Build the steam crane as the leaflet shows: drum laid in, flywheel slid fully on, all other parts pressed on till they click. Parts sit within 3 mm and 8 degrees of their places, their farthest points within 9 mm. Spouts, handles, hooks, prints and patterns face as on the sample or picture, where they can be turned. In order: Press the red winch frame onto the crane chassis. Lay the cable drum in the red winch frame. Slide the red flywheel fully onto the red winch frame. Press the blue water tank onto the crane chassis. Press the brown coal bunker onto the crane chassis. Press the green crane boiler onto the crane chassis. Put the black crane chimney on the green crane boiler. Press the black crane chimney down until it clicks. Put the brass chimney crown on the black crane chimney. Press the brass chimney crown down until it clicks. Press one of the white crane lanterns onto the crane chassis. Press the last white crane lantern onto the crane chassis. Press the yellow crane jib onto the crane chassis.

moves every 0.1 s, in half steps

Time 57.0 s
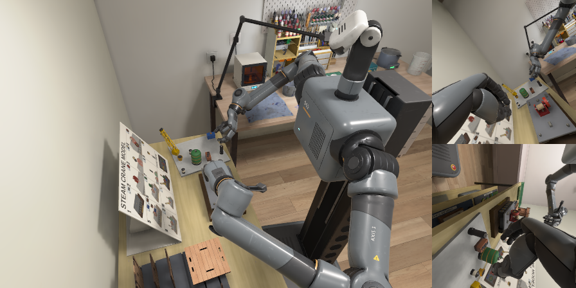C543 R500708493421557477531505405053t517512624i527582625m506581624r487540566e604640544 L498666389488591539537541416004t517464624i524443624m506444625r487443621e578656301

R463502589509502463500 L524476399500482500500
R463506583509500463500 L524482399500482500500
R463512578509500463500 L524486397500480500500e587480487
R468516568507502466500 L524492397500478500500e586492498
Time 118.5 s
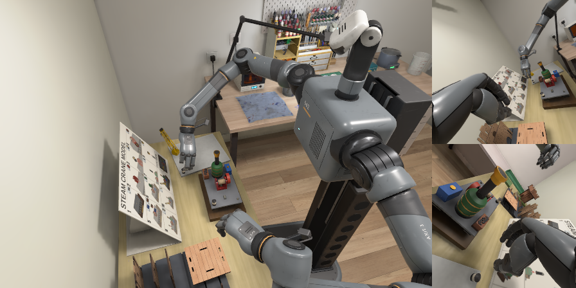C543 R463708449473596495519500402038t516519624i526574625m506574624r487540566e529629526 L510663342475591533564541435004t517464624i524443624m506444625r487443621e618652299

R460550562500504513500
R471556544499504511500
R484550522
R494538508
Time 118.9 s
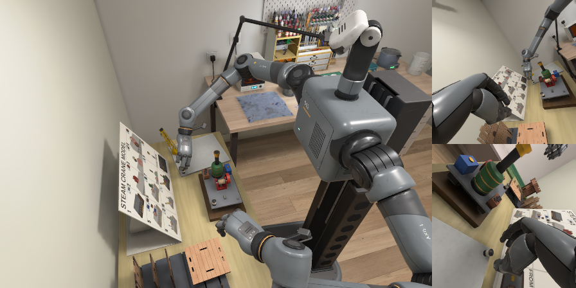C543 R458717457468594495517500401038t516519624i526574625m506574624r487540566e531635527 L509663342475591533564541435004t517464624i524443624m506444625r487443621e618652299

R500524500501500502500
R501514497
R500506500
hold
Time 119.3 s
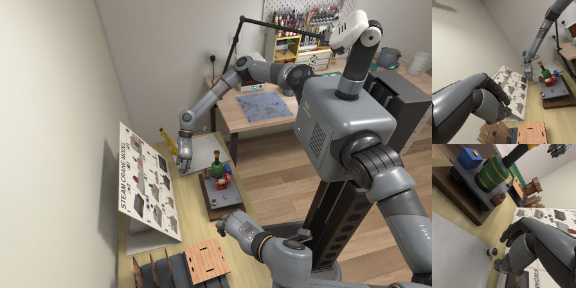C543 R458721457467594495517501401038t516519624i526574625m506574624r487540566e531638527 L509663342475591533564541435004t517464624i524443624m506444625r487443621e618652299

hold
R500508500t501504500i500497500m500498500
R502518499t501506500i500495500m500496500
R502526499t500506500i500495500m500496500
R500530500t500506500i500495500m500496500
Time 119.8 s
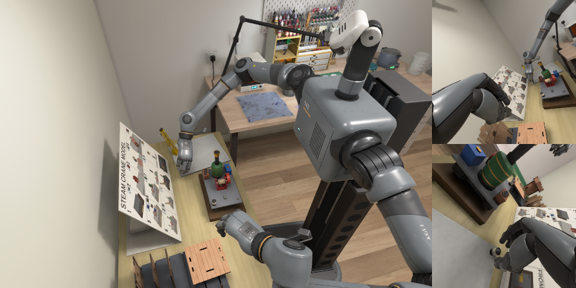C543 R458725457467594495517501401029t517524624i526570625m506571624r487540566e531640526 L510663342475591533564541435004t517464624i524443624m506444625r487443621e618652299

R500528500t500505500i500495500m500496500
R500522500t500505500i500495500m500496500
Rt500505500i500495500m500496500
R500502500t500505500i500495500m500496500
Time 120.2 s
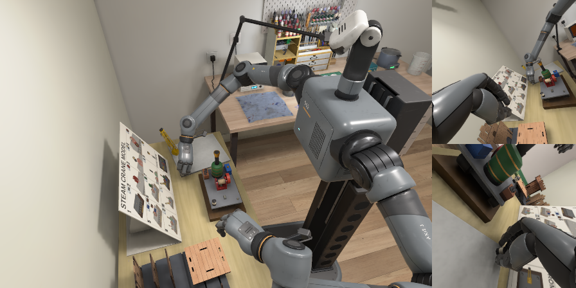C543 R458729457467594495517501401018t517531624i525564625m506566624r487540566e530643525 L509663342475591533564541435004t517464624i524443624m506444625r487443621e618652299

Rt500505500i500495500m500496500
Rt500506500i499495500m500496501
Rt500501499i500499499m500496500
Rt500500499i500500499m500495500
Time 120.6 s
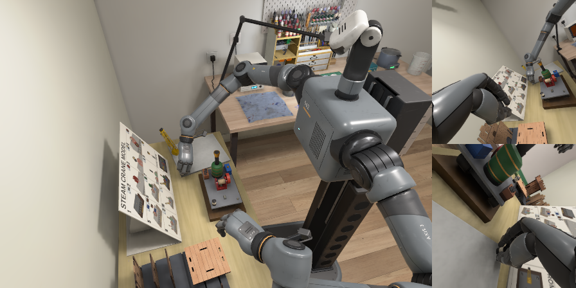C543 R458729457467594495517501401010t516534624i525561625m506561625r487540566e530643525 L510663342475591533564541435004t517464624i524443624m506444625r487443621e618652299

Rm500494499
R500498500t500501500m500499500
R500488500t501512497i500496499m500497498r500500499
R499474498t503522492i499491497m500493496r500500497
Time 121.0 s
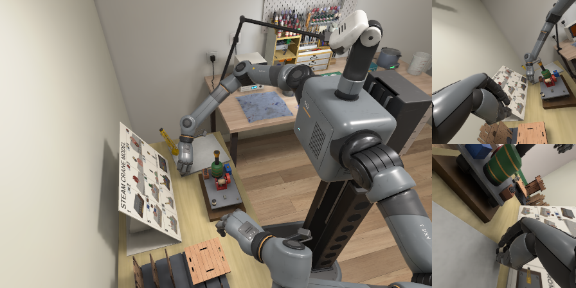C543 R458728457467594495517501401009t517534624i525561624m506558625r487540566e531642525 L509663342475591533564541435004t517464624i524443624m506444625r487443621e618652299

R498454494t503528488i499487495m500488493
R499436485t503522491i499488496m500489495r500500497
R504422469t502516494i499491497m500491496r500500497
R515416451499500498500r500500497
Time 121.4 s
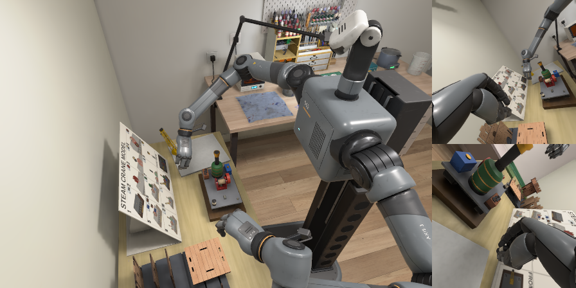C543 R457718455467594495517501401006t517537623i525560624m506558624r487540563e530634527 L509663342475591533564541435004t517464624i524443624m506444625r487443621e618652299

R529424437499498498500r500500497
R543436428499498498500r500500497
R558450423499496496500
R566462422499496496500r500501498
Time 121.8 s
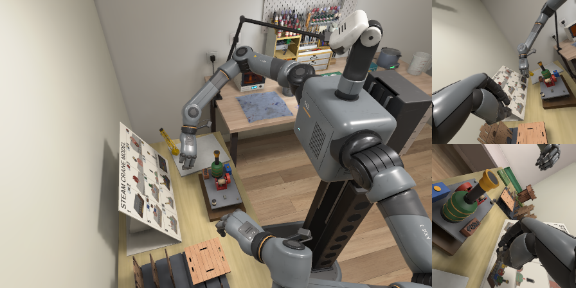C543 R467701439468595494518500402006t517537623i525560624m506558624r487540559e528626526 L509663342475591533564541435004t517464624i524443624m506444625r487443621e618652299

R574474426498496494500e487470487
R577480429498496494500t502517494i499490497r500501499e484468484
R582486432498496494500t501516494i499491497r500501499e483476482 Le501506502
R587492434497496497500t502517494i499490497r500501499e481478477
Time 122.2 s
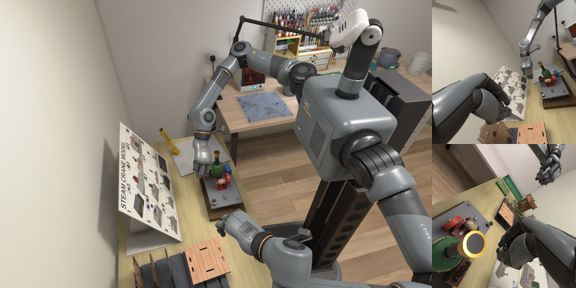C543 R483697423471596493521499402006t517537623i525560624m506558624r487542557e525619522 L509663342475591532564541435004t517464624i524443624m506444625r487443621e618652299

R592502441496494495500t502516494i499491497r500501499e481482477
R593504445498494494500t502517494e479484471
R596518454498496494500t502516494e478488465
R595524463498496494500t502517493i499490496e476484462
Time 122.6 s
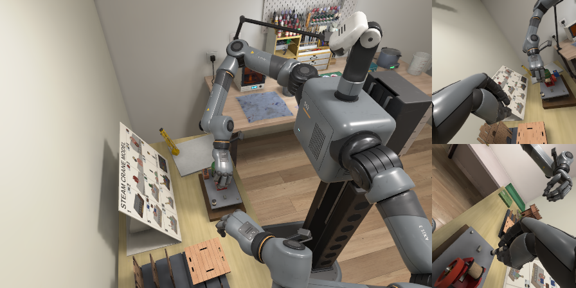C543 R504699411475596490524496403006t517536623i525560624m506558624r486543556e520615516 L510663342475591533564541435004t517464624i524443624m506444625r487443621e618653299

R583536478498496494500t502520492i499489496m500490495e476488462
R570548493499496496500t503523490i499488495m500488494e480500467
R543546502t503524490i499488495e485508475
R520538504499498498500t503521492i499489496m500489495e489510487
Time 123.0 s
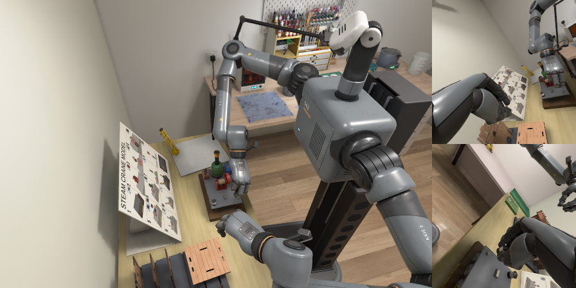C543 R518707408477597489526495404005t516537623i525560624m506558624r486543556e516614509 L510663342475591533564541435004t517464624i524443624m506444625r487443621e618653299

R508526504t502519492i499490496m500490495e494508494
R503516503t502516494i499492497m500492496
R500508500
hold
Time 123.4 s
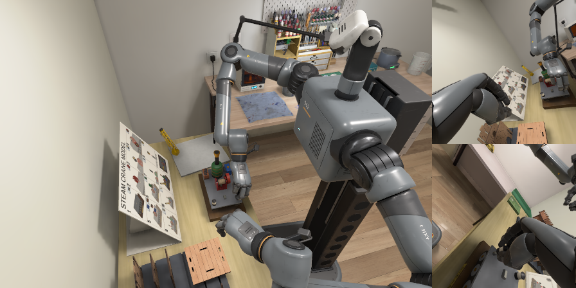C543 R519712409478597488527495404006t516536623i525560624m506558624r486543556e515616508 L509663342475591533564541435004t517464624i524443624m506444625r487443621e618653299

hold
hold
R501504502503500497500
R499510503504500494500
